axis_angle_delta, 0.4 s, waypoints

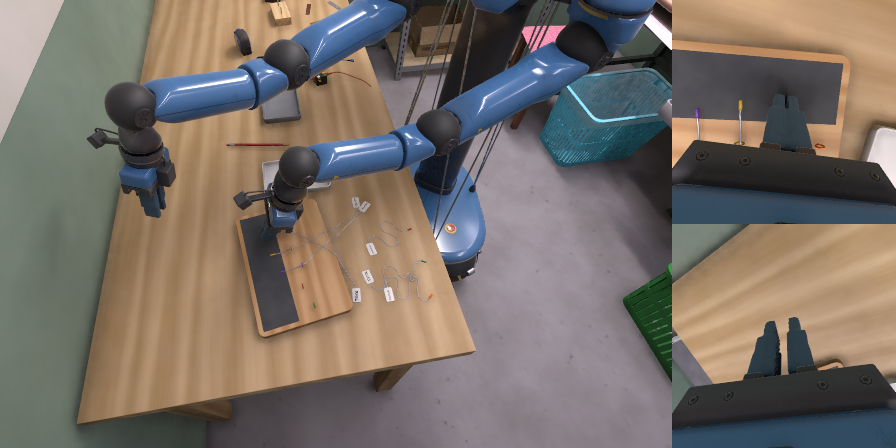R 788 -420 142, 26 -8 -96, -89 -40 -21, 14. L 684 -237 35, 26 -31 -91, -76 -65 0, 2. Camera 976 100 739, -47 -25 -85, -48 88 0

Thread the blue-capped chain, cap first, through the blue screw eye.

right position: 0.0 0.0 0.0
left position: 0.0 0.0 0.0; rotation: -0.89 0.21 -0.40 0.1; gripper: 1.4
